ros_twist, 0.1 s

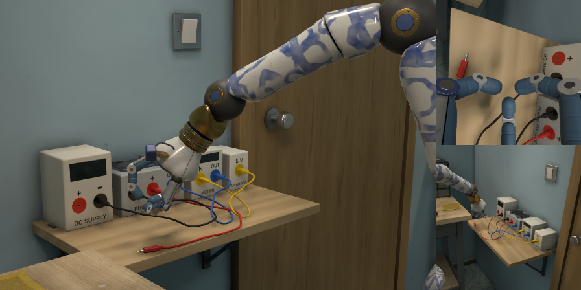R 559 271 76, 47 38 -80, 86 -40 32, 19, tips 0 -18 132, 15 9 132, -15 9 133. Base. Camera -285 869 398, 72 -67 -20, -68 -73 0

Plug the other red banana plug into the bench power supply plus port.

twist: {linear: {x: -0.136, y: -0.005, z: -0.060}, angular: {x: -0.01, y: 0.05, z: 1.19}}
gripper: {position: 0.019}
thumb: {thumb_x: 0.000, thumb_y: 0.000, thumb_z: 0.000}
index: {index_x: 0.000, index_y: 0.000, index_z: 0.000}
middle: {middle_x: 0.000, middle_y: 0.000, middle_z: 0.000}
cmd_vel: {linear: {x: 0.000, y: 0.000}, angular: {z: 0.00}}
